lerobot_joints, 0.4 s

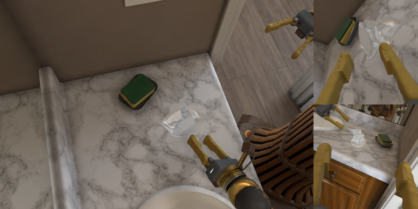R joints 112 44 43 146 132 -43 -49, 351 -9 141, 45 89 -8, 89 -45 -1, 100. L joints 126 112 49 127 102 28 -65, 420 377 85, 78 -48 -40, -62 -56 -54, 43. Torso joints 348. Camera 422 655 841, 19 -38 -91, -86 -50 3
{"right_j1.pos": 111.9, "right_j2.pos": 44.5, "right_j3.pos": 43.3, "right_j4.pos": 145.8, "right_j5.pos": 132.3, "right_j6.pos": -42.9, "right_j7.pos": -49.0, "right_grip.pos": 100, "left_j1.pos": 125.7, "left_j2.pos": 112.4, "left_j3.pos": 49.0, "left_j4.pos": 126.6, "left_j5.pos": 101.5, "left_j6.pos": 27.5, "left_j7.pos": -65.4, "left_grip.pos": 43, "t1.pos": 347.9}

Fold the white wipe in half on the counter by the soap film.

{"right_j1.pos": 111.9, "right_j2.pos": 44.5, "right_j3.pos": 43.3, "right_j4.pos": 145.7, "right_j5.pos": 132.2, "right_j6.pos": -42.9, "right_j7.pos": -49.0, "right_grip.pos": 100, "left_j1.pos": 137.4, "left_j2.pos": 109.0, "left_j3.pos": 35.5, "left_j4.pos": 118.3, "left_j5.pos": 120.8, "left_j6.pos": 30.7, "left_j7.pos": -95.6, "left_grip.pos": 43, "t1.pos": 347.9}
